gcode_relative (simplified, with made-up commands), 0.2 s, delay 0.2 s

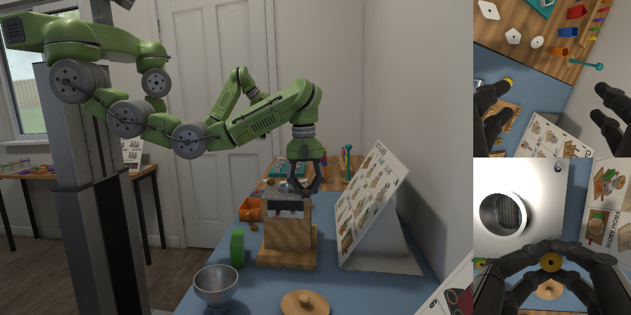R 660 -105 193, 0 0 -100, 100 9 0, 0, tips 19 -7 144, 18 5 144, -18 5 143, -18 -7 145. L 513 431 328, 52 27 -81, 72 38 58, 98, tips 19 57 147, 18 -57 147, -18 -57 147, -18 57 147. Base. Camera 699 -873 466, -27 94 -21, 96 26 -8

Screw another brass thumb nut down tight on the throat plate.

T1 G91 G1 X-0.5 Y0.6 Z0.1 A0.0 B0.0 C25.9 S17.2
T1 M100 (thumb) 0.2 -0.9 0.5
T1 M100 (index) 0.0 -1.5 0.2
T1 M100 (middle) 0.0 -1.5 -0.2
T1 M100 (ring) 0.0 -1.0 1.0
T2 G91 G1 X-0.3 Y0.5 Z-0.1 A0.0 B0.0 C0.0 S98.0
